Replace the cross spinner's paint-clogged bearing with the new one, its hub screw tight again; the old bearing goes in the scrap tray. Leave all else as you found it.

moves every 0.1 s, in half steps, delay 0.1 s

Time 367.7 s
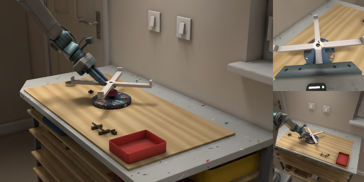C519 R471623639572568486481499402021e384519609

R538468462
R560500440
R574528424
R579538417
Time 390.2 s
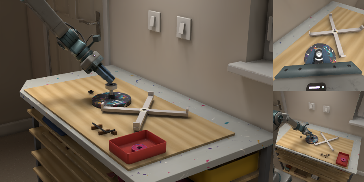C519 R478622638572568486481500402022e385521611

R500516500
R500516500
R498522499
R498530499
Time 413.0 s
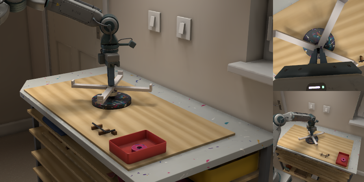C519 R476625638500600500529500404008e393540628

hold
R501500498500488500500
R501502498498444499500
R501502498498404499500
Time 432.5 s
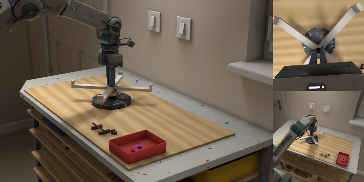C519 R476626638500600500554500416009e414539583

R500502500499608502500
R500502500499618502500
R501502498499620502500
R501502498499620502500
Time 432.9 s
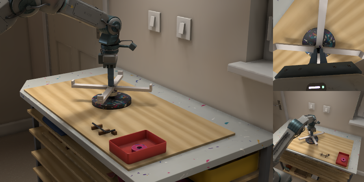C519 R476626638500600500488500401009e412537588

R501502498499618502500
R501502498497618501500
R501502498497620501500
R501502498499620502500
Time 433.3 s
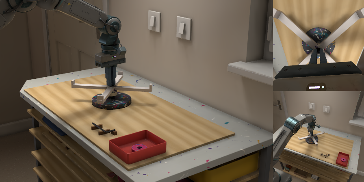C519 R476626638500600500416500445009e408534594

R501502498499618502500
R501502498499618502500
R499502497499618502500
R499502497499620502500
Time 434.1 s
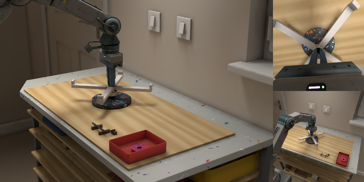C519 R476626638500600500452500588009e402533606

R498502499499618502500
R498502499499620502500
R498502499499620502500
R498502499499618502500
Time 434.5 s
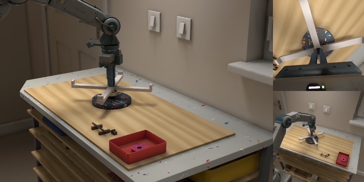C519 R476626638500600500536500593008e399533613

R498502499499618502500
R498502499499618502500
R500502500499618502500
R500502500500618500500
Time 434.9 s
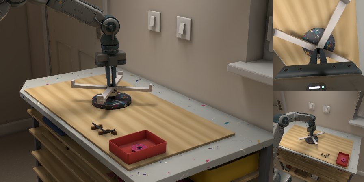C519 R476626638500600500598500522008e397535619

R500502500500620500500
R500502500499620502500
R500502500499618502500
R501502498500618500500
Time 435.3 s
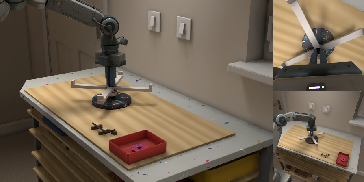C519 R475626638500600500585500448008e394538625

R501502498500588500500
R501502498498542499500
hold
hold
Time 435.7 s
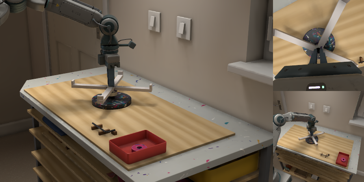C519 R475626638500600500530500404008e393540629

R501502498500498500510
hold
hold
R500502500500500500500
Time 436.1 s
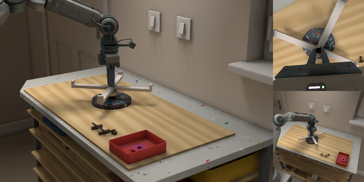C519 R475626638500600500529500404018e393540629

hold
R500500500500470500500
R500496500500422500500
R500496500500392500500
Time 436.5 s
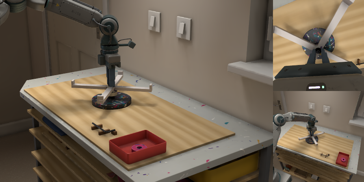C519 R475626638500600500544500410018e393540629

R502496501500384500500
R500498500500382500500
R500498500500380500500
R500498500501382498500
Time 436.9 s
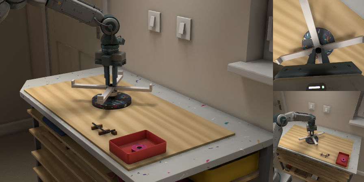C519 R476626638500600500593500464018e395537623

R500500500501382498500
R500500500500382500500
R500500500500382500500
R500500500500382500500
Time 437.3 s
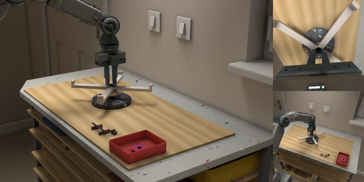C519 R476626638500600500582500557018e397534616

R500500500500382500500
R500498500500382500500
R500498500501382498500
R500500500501382498500
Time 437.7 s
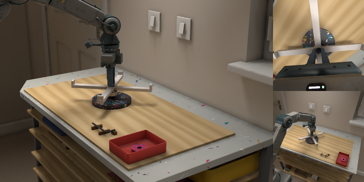C519 R476626638500600500509500600018e400533610

R500504500500382500500
R500506500500382500500
R500504500501382498500
R500502500501382498500
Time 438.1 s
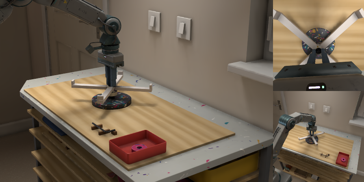C519 R476626638500600500430500571018e403533604

R500500500500382500500
R500500500500412500500
R500500500500458500500
hold
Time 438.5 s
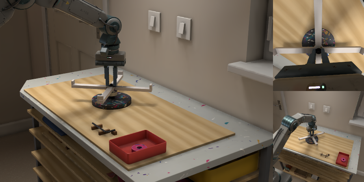C519 R476626638500600500401500511018e406534598

hold
R500500500500502500489
hold
hold
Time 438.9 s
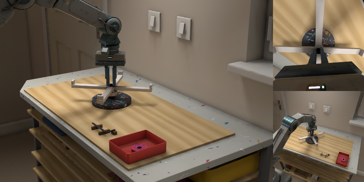C519 R476626638500600500400500506009e406534598

hold
hold
R500500500500530500497
R500502500500576500500
R500502500500608500500
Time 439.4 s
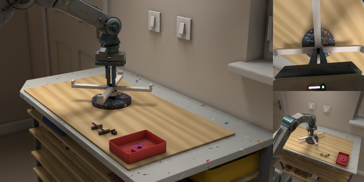C519 R476626638500600500402500522008e406534599

R500502500500618500500
R500502500499618502500
R500502500499618502500
R500502500499618502504
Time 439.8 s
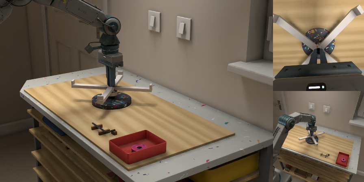C519 R476626638500600500452500588009e403533605

R500502500500620500500
R501502498500620500500
R501502498499618502500
R501502498499618502500
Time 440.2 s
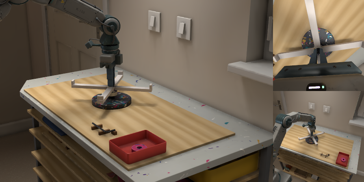C519 R476626638500600500537500593009e400533611

R500502500500620500500
R498502499500620500500
R498502499500618500500
R500502500499618502500
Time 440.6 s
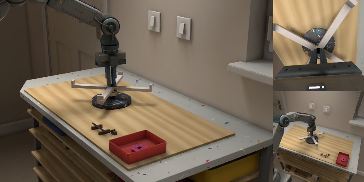C519 R476626638500600500595500532009e397535617

R500502500499618502500
R500502500500618500500
R500502500500618500500
R500502500500620500500
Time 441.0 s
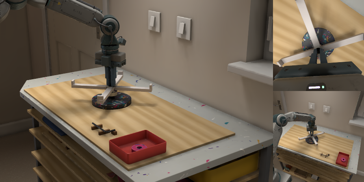C519 R475626638500600500586500449009e395537623

R501502498500618500500
R501502498500588500500
R501502498500542500500
hold
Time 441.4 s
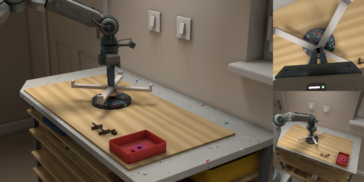C519 R475626638500600500531500405009e393540629

R501502498498502499500
hold
hold
R501502498500500500513
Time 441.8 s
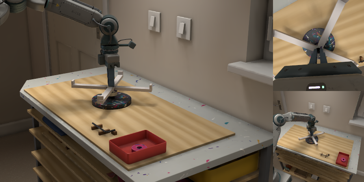C519 R475626638500600500529500404009e393540629

hold
hold
R499486497
R499462491501498498515
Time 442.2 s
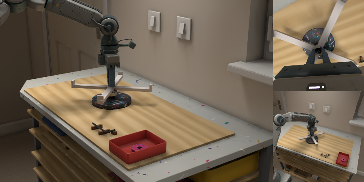C519 R475626637500600500529500404022e393540629

R499450466506494487500
R498454432512490477515
R495470403515488469500
R493486390517488463515
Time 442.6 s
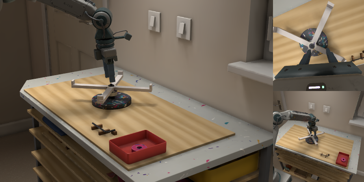C519 R475617628511599506534502406052e388531624

R492496385517488462500
R493498384517488463515
R494500386516486465500
R492498394516486465500
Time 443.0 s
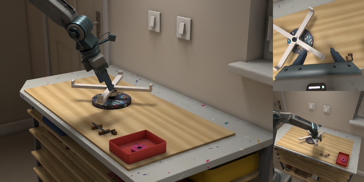C519 R473617607533592519542503409082e381515604

R490500397515488467515e497478398
R490506404515488469500
R493514409514488471509
R493532415513488473500
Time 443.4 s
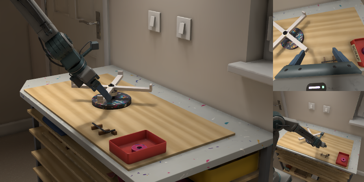C519 R471618584554577535552502415106e381510581

R493554426511490474500
R496562454506494483500
R500556481503498492500
R499534497
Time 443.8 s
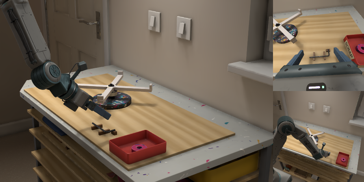C519 R470627571562566543557500418106e391516572

hold
hold
R500498500
R502502501
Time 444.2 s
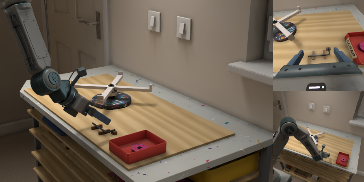C519 R470631571563565543557500418106e395519571

R506520502
R508542507
R508552507
R503546503
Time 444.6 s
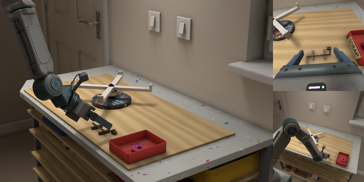C519 R471637571562565543557500418106e398522571

R501526498
R501510498
hold
hold
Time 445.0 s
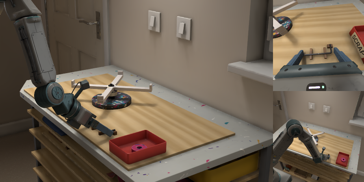C519 R471642571563565543557500418106e403526571

R500498500500500500478
hold
hold
hold
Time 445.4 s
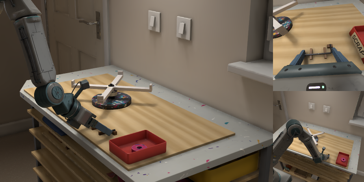C519 R471641571563565543557500418094e403526571

R500498500
R500484500
R499464502
R499438508494494500500
R499422516485488501500
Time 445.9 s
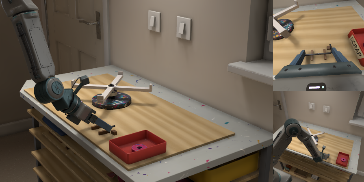C519 R471638572563565543557500418094e401523571

R497430541468474502500
R495452564448458504500
R495472577437450504500
R496482575435450503500
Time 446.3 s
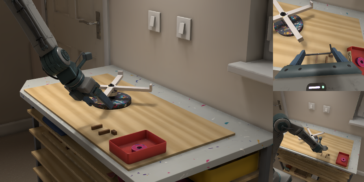C519 R470624582552578536575480437094e387513578

R495486572438452502500
R495486572438452502500
R495484570438452502500
R495484570438450502500e466524624
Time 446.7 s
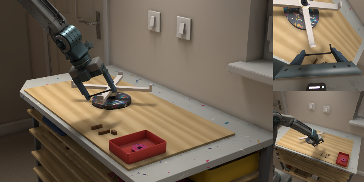C519 R469621596541590513590462481094e380511594

R495484570437450504500e461534626
R496482573435450503500
R496482573435450503500
R496480573435450503500
